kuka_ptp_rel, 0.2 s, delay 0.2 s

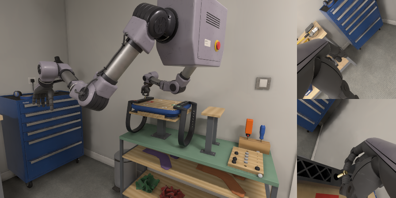R joints 33 8 71 -5 -64 4, 665 -376 1035, 5 -16 -99, 99 -13 7, 0, tips 16 35 109, 22 55 110, 5 44 68, -11 41 61, -27 39 55. L joints 24 24 90 24 -77 0, 592 425 1066, 0 0 -100, -100 0 0, 96, tips 15 12 123, 26 -105 124, 5 -106 125, -16 -106 122, -40 -102 103. Torso joints 613. Base. Camera -382 654 1263, 69 -70 -17, -71 -70 2

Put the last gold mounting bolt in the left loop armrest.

R: PTP_REL {A1 -0.04, A2 -0.01, A3 -0.92, A4 -0.04, A5 0.96, A6 0.05}
R: GRIP(0.1)
